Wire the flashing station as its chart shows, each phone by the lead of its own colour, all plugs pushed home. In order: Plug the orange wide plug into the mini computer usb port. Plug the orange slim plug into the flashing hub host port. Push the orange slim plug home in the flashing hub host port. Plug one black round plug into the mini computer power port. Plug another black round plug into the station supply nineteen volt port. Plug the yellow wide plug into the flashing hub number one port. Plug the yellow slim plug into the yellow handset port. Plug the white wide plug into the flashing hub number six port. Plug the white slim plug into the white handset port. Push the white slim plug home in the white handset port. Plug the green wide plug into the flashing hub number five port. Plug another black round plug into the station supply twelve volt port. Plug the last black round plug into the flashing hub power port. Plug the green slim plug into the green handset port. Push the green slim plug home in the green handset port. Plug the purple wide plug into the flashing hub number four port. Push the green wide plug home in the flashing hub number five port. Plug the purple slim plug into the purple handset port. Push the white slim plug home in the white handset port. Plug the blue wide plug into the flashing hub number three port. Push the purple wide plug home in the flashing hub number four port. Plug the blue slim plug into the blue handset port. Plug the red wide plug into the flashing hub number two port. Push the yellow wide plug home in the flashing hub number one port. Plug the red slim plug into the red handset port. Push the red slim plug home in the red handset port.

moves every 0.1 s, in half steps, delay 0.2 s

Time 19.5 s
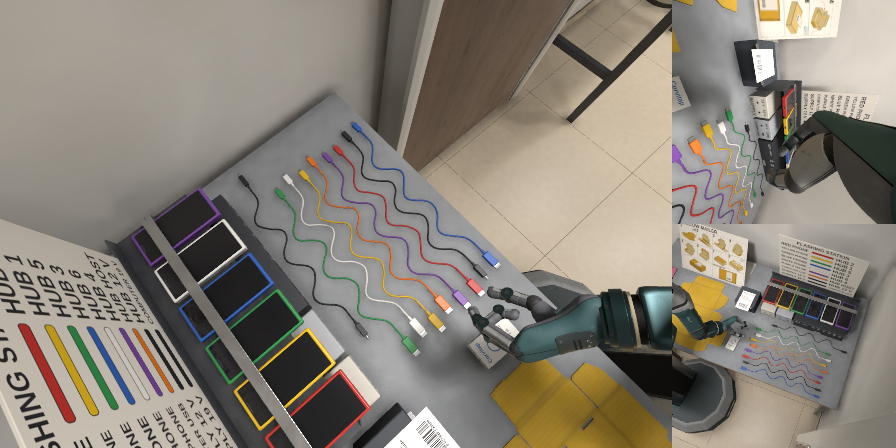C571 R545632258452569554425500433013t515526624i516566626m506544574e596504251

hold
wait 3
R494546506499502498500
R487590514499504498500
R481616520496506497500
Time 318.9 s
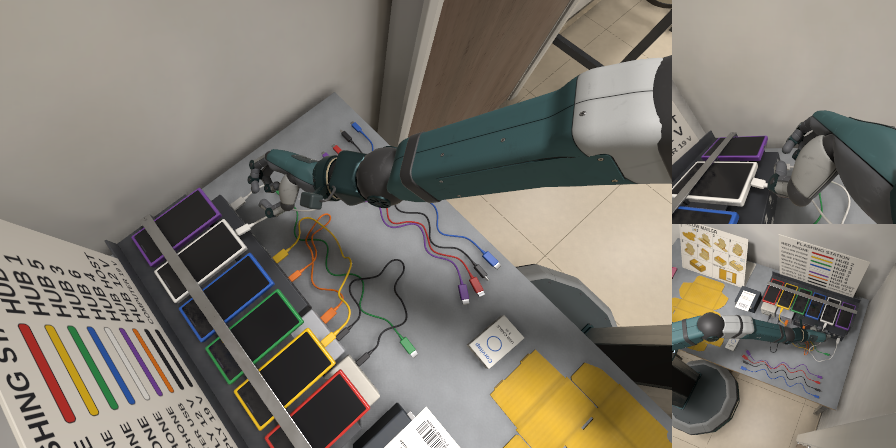C571 R459635301432564463452500588007t517532606i518563608m507544574e574546278

R500500500
hold
Rt501497505i499504506
Rt500486514i497517515
Rt500472518i497533517
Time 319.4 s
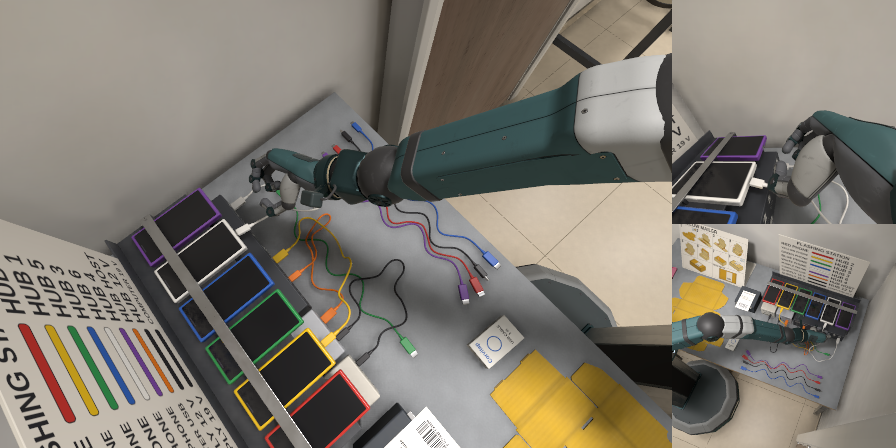C571 R459635301433564463453501588007t517532606i518563608m507544574e574546278

Rt498462512i498537509
Rt499471505i500525501
Rt498483499i501511497
Rt499493498
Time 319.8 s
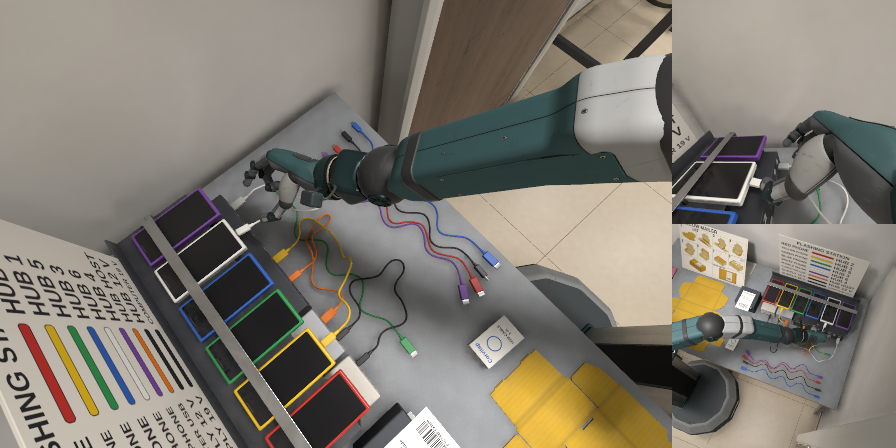C571 R459635301433564463453501588048t517506624i514594626m507544575e574546278

hold
hold
Rt500509501i500495500
Rt500518501i500489500
